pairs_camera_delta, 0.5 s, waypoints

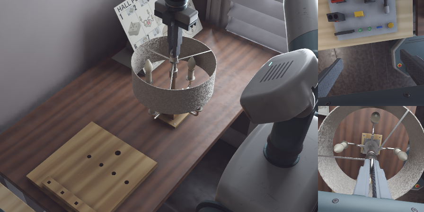R 49 -176 1329, -1 70 71, 77 46 -44, 7. L -325 312 769, 0 70 72, 61 -57 56, 128. Base. Camera 1127, 0 -70 -71

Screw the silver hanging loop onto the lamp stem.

R: position x=+0 y=+1 z=+1 rotation rx=-0.1 ry=+20.3 rz=+20.6 grip=-6 | L: position x=+0 y=+0 z=+0 | base forward=+0 left=+0 turn_left=+0.0
